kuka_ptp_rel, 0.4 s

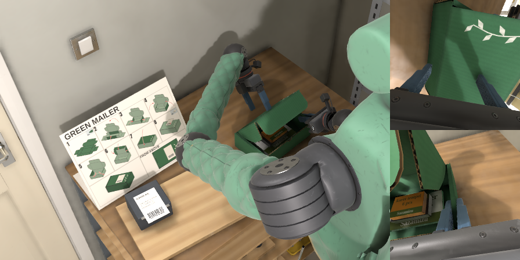R joints -14 22 -9 112 13 -38 8, 649 -286 64, 81 16 -56, 19 -98 0, 9. L joints 51 2 -64 58 78 -105 -27, 736 -148 126, -60 -12 -79, -77 -16 61, 89. Torso joints 916. Base. Camera -336 614 1515, 60 -28 -75, -49 -87 -7

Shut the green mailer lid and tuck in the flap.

R: PTP_REL {A1 -0.73, A2 -0.94, A3 1.02, A4 2.07, A5 -1.26, A6 -2.79, A7 0.89}
R: GRIP(24.4)
L: PTP_REL {A1 -0.02, A2 0.03, A3 0.00, A4 0.07, A5 0.00, A6 0.00, A7 0.03}
